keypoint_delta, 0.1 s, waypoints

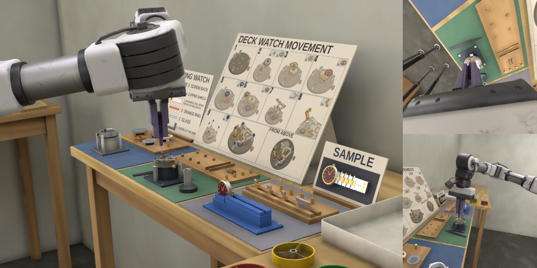R -104 338 1367, 0 100 0, 97 0 25, 8. Base. Camera 1281, -1 25 97, 100 5 0

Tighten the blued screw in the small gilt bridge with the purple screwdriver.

R500503500510501496490501505 B500500500
